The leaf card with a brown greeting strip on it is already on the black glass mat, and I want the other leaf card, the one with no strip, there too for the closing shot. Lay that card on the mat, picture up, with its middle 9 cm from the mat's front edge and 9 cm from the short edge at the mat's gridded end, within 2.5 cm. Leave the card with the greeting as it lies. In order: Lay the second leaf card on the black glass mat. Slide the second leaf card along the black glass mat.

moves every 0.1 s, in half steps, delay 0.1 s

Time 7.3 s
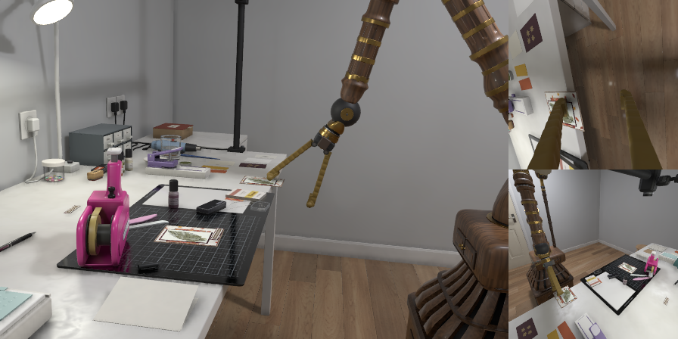C513 R533611655450586509585551484140

R496486500503490512496
R494480499502486521500
R490476498503484528481
R490474498504484530500
R490476498503484532468
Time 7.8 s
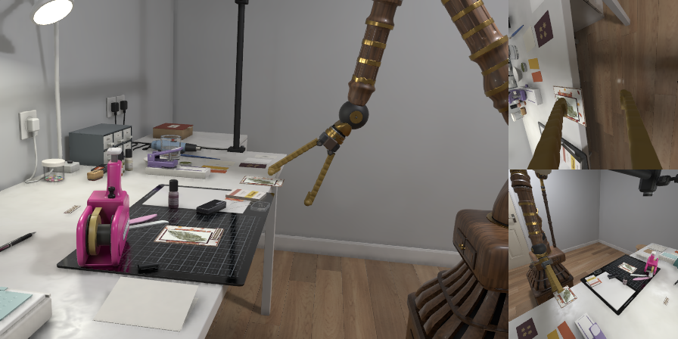C513 R531607655436576505576565495134

R490478498500484533500
R490480498499486535469
R492482498498486534500
R493484497496488533471
R493486497495488535500
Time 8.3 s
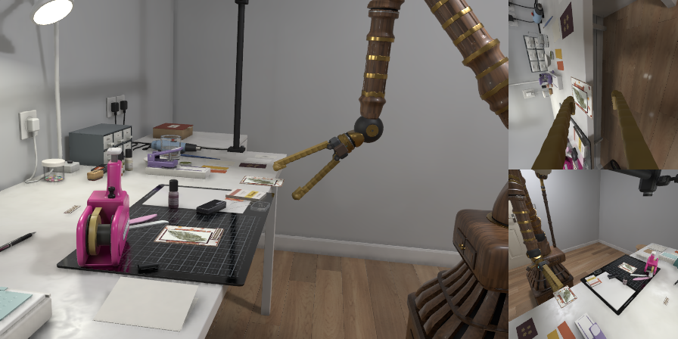C513 R529601654416554496554584504090

R492490498494490537474
R494492499492492536500
R496492498490492535476
R496494498490492535500
R497496501491494533474
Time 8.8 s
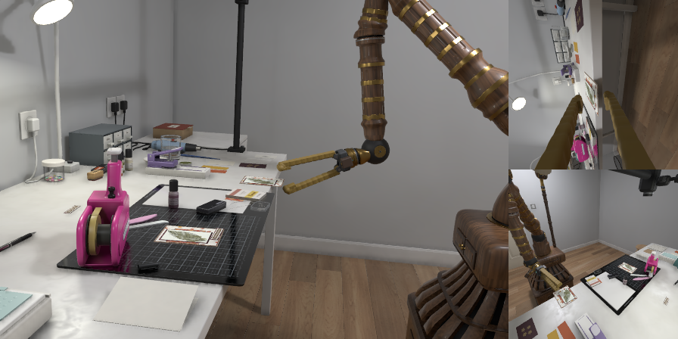C513 R527598653404525486525597502051

R498500499492496527500
R497500501494498517462
R499500502498498510500
R500498500
R501498498
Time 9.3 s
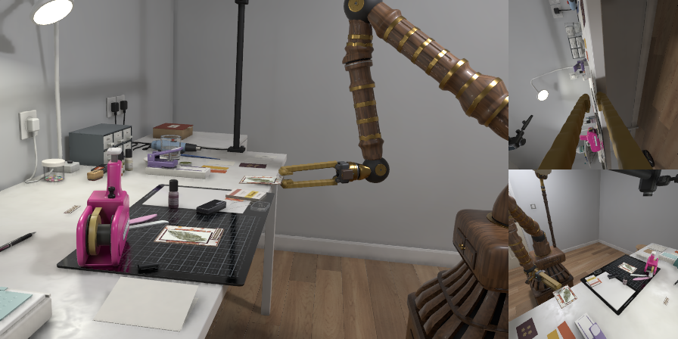C513 R527598654402508483509600499008

hold
R500496500
R500494500
R498486499
R497476501
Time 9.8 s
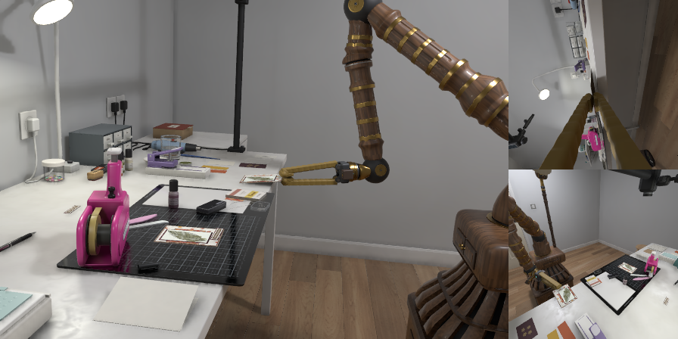C513 R527597653402508483508600499000

R496466500
R496464500
R496478500
hold
hold
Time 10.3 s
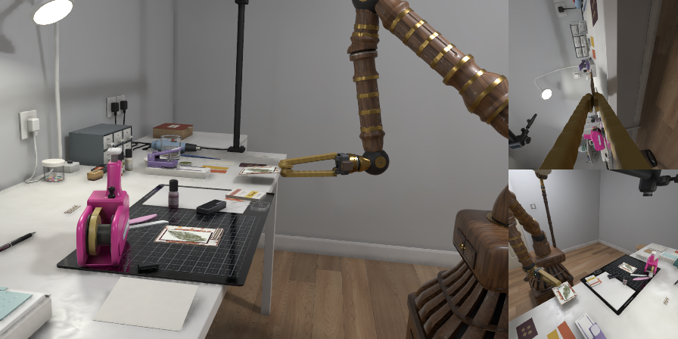C513 R526590654402508483509600499000

hold
R498484499
R495464496
R489436491
R485412484
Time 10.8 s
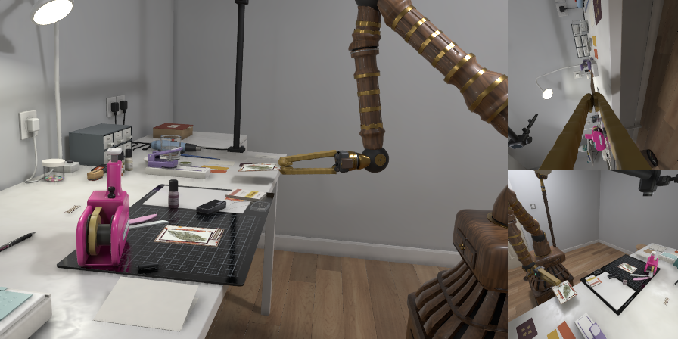C513 R525585653402508482508600499000

R483400479
R481398469
R479400460
R481404451
R481410441
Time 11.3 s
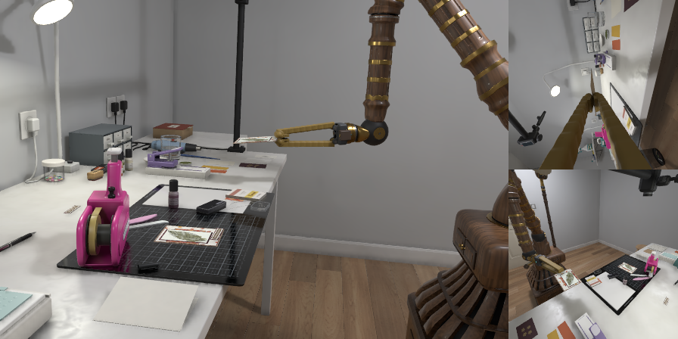C513 R520558645402508483509600499000

R479418431
R480430420
R479442411
R481454403
R483466398
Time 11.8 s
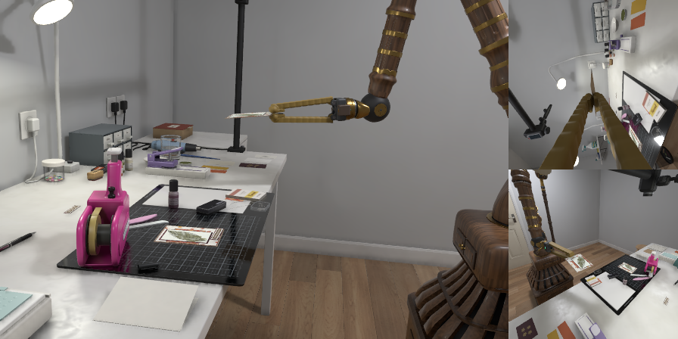C513 R513539624402508483509600499000

R485478394
R485490394
R488498393500496500500
R488506391
R488514391
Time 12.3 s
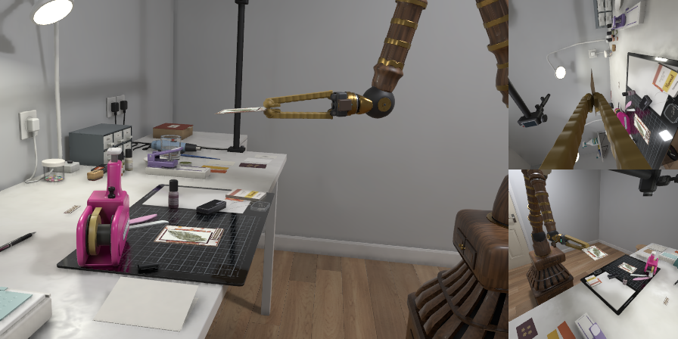C513 R509535598402508483509600499000

R490518392
R491524395
R493530396
R493532396
R494534398
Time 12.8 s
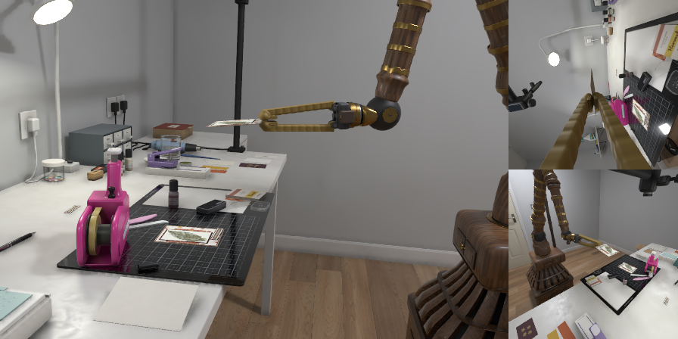C513 R506542566402508483509600499000

R496538399500496500500
R496544399
R495544401
R497546402
R499550402
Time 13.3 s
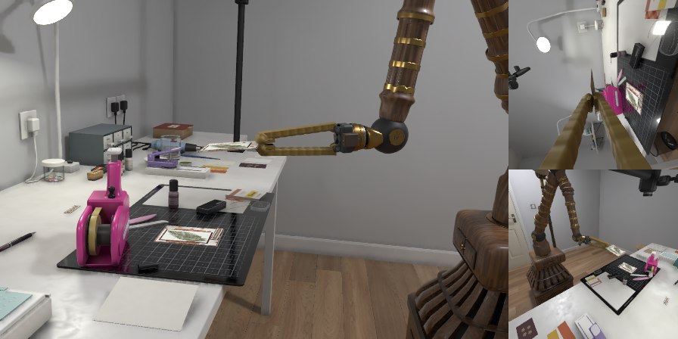C513 R504553538402508482509600499000

R499550402
R500552405
R501554406
R503556407
R504558409500496500500
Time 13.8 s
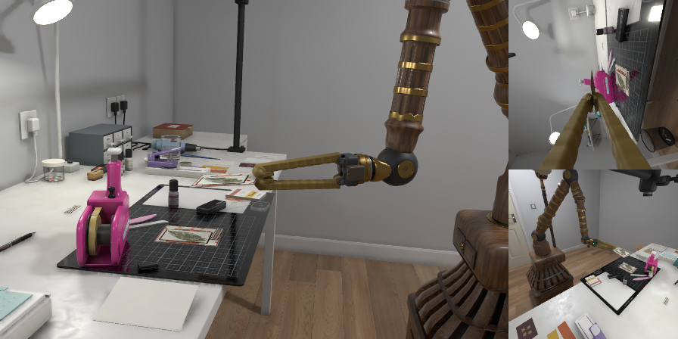C513 R503566514402508482508600499000

R503560411
R505562412
R509560418
R509556427
R511548443
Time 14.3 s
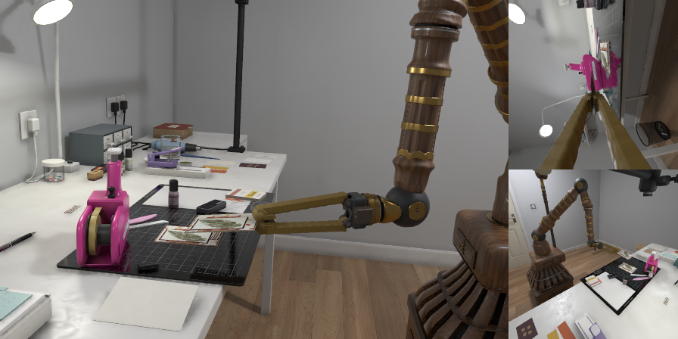C513 R504584488402508481508600499000

R510538459
R508524473
R505516485
R503508493
hold
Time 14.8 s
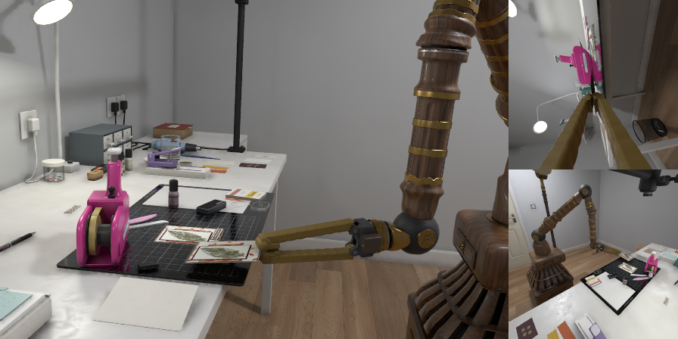C513 R506592480402508480508600499000

hold
R500498500
hold
hold
R508506506
R514514513
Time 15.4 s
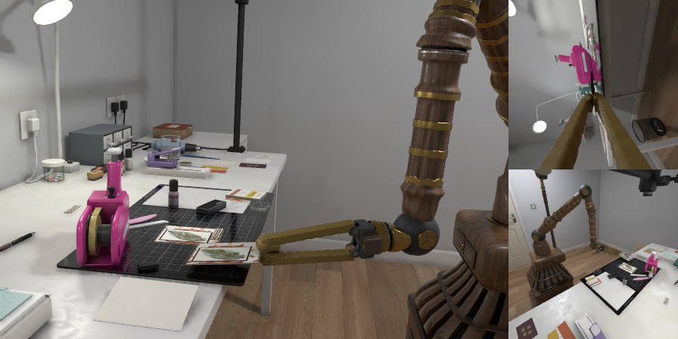C513 R507593480402508480509600499000

R510516511
R506514505500500500540
R504512502500500500540
R500510500500500500540
R500508500500500500540
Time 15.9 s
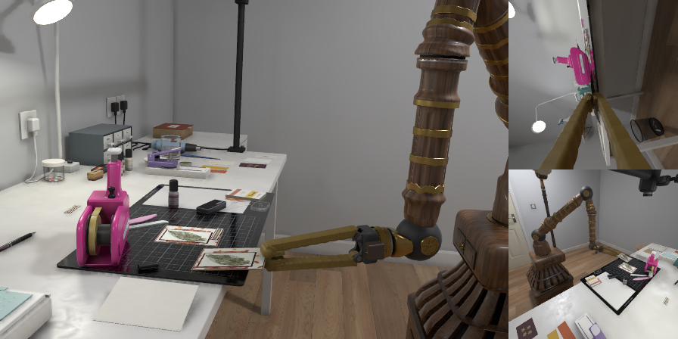C513 R509597481402508480509600499000

R500508500500500500540
R500504500503504497540
R500500500507506494540
R501500503511510490540
R501502503514516484540
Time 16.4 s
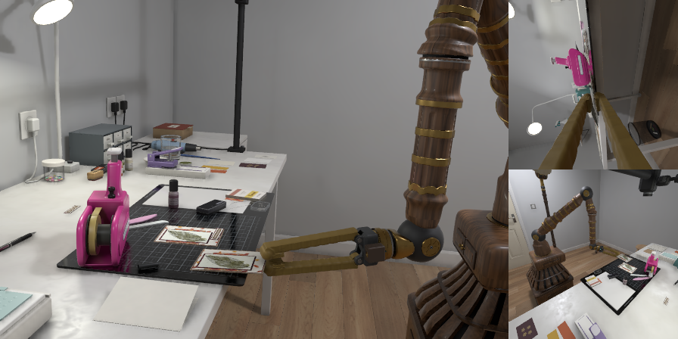C513 R509598482402513484512599503017

R503504503516518479540
R505506503516518474540
R504508502513518473540
R506508501509516471540
R506510501506514468540
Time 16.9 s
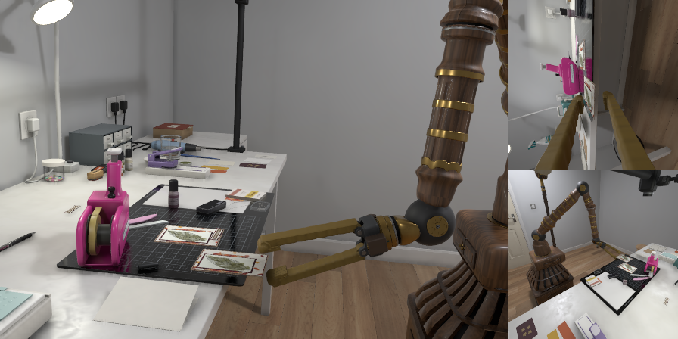C513 R510600482406535502535593511062

R505512503502512466540
R506514501498512466540
R508516502495510467540
R509516500494508466540
R509518500491506467540
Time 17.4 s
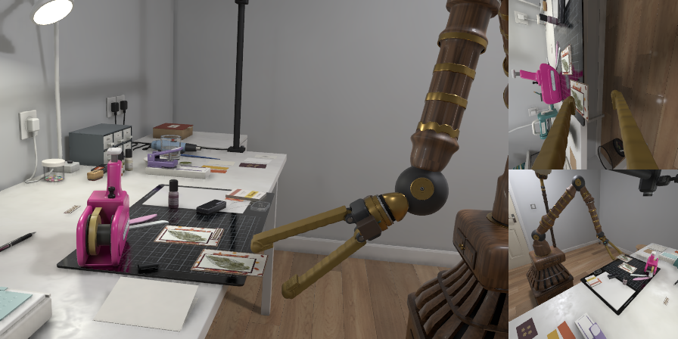C513 R512604482421561510562579505107

R507520499488504468533
R506520501487504470500
R506516501489502477500
R504514500491502485500
R503518499495500491500
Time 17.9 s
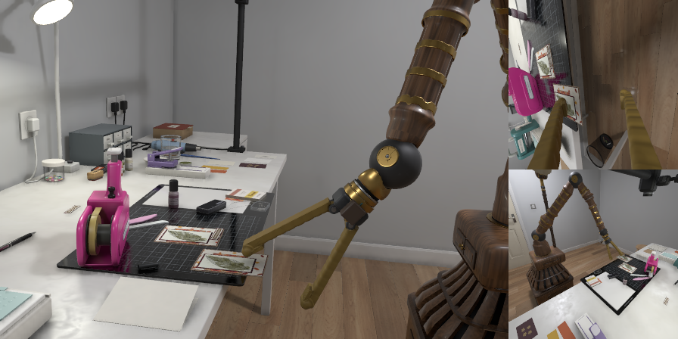C513 R513609482437578505577563495140

R500520500
R492514503
R483504503
R470502504
R457502507
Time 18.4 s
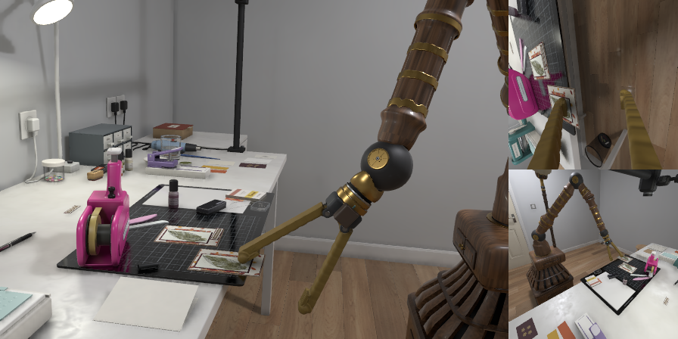C513 R510612482438578504578562495140

R454502510
R455502508
R464502506
R478502505
R490502502
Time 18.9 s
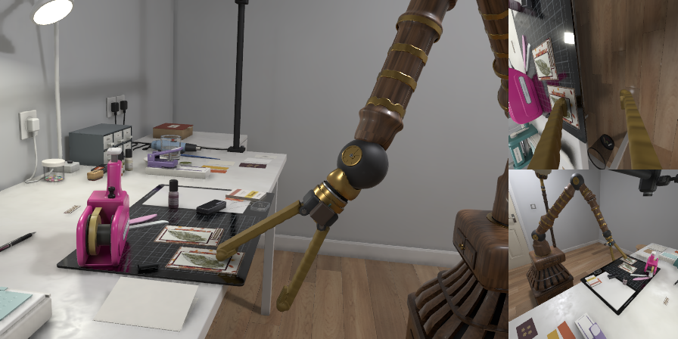C513 R500612484438578504578562495140

R497502501
hold
hold
R502486501498500499500
R506468501497500501500
R523444497497498503500
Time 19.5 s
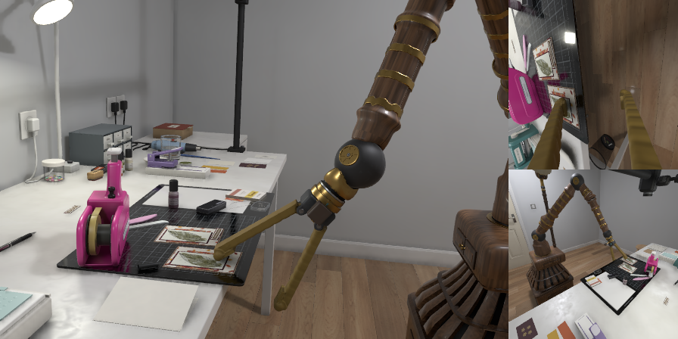C513 R500611484438578504578562495140

R541424492498496504500
R561420491499494502500
R575430490499494502500
R582440489500492500500
R580450488500492500500
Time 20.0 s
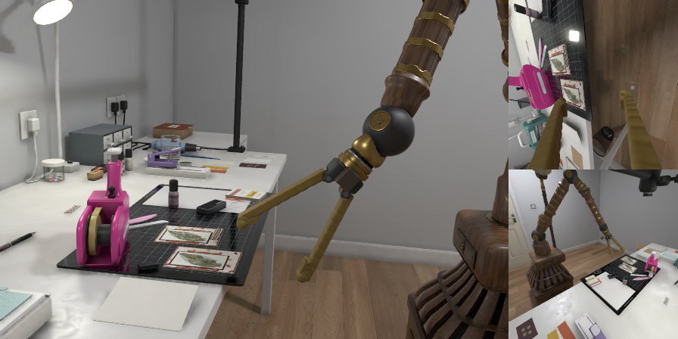C513 R515591481435576499576565497140

R561464491498494499500
R539480496
R520494500501498498500
hold
hold
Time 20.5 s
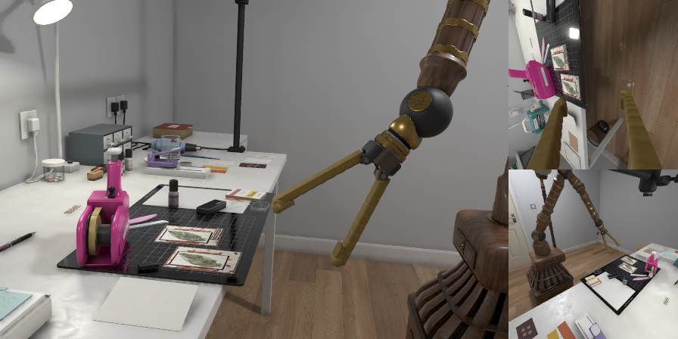C513 R527585480436576496576565500140

R498498499
hold
hold
hold
hold
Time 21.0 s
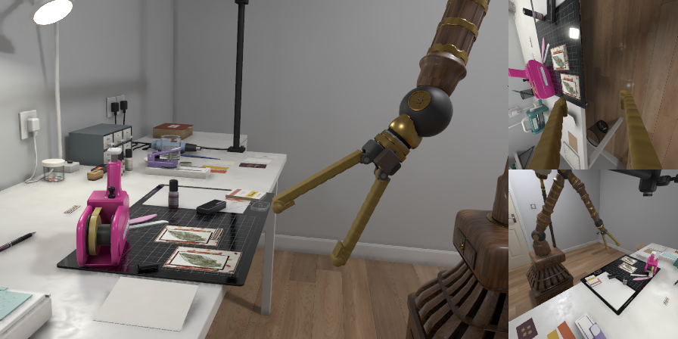C513 R526584480436577496577564500140

hold
hold
hold
hold
hold
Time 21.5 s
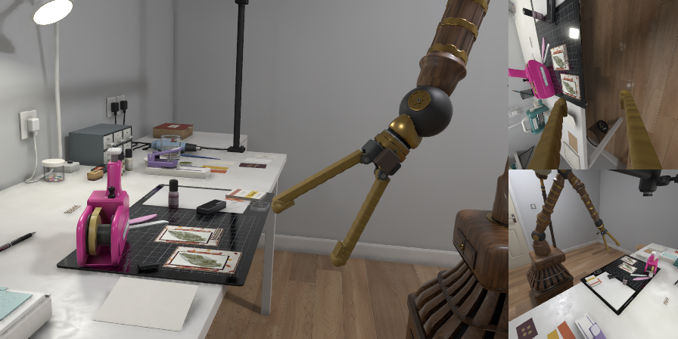C513 R526584480436577496577564500140

done
